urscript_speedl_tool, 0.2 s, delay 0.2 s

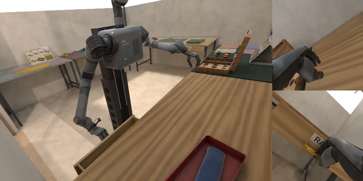R -256 689 618, 49 77 -41, 60 -63 -49, 0, tips 16 43 122, 24 51 122, 6 52 122, -13 53 119. L 462 415 1146, 18 98 -10, -87 21 44, 28, tips 17 -25 124, 26 -69 125, 6 -69 125, -15 -69 121. Base. Camera 1379, -5 47 88, 99 11 0

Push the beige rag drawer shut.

speedl(in_tool([0.001, 0.062, 0.052, 0.00, 0.00, 0.00]), a=5) # right
rq_move(255) # right
set_thumb([0.000, 0.000, 0.000]) # right
set_index([0.000, 0.000, 0.000]) # right
set_middle([0.000, 0.000, 0.000]) # right
set_ring([0.000, 0.000, 0.000]) # right
speedl(in_tool([0.000, 0.000, 0.000, 0.00, 0.00, 0.00]), a=5) # left
rq_move(181) # left
set_thumb([0.000, 0.000, 0.000]) # left
set_index([0.000, 0.000, 0.000]) # left
set_middle([0.000, 0.000, 0.000]) # left
set_ring([0.000, 0.000, 0.000]) # left
set_base([0.000, 0.000, 0.00])
